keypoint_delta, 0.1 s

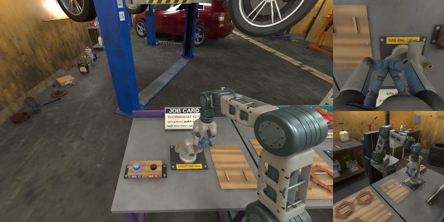R 173 583 489, 0 100 0, -72 0 70, 10, tips 0 -15 157, 14 0 157, 0 14 158, -14 0 157. Base. Camera 1557, 0 61 79, 100 0 0

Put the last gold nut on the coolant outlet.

R499507500492500507508500493t500506498i493500497m500491496r506500497 B500500500
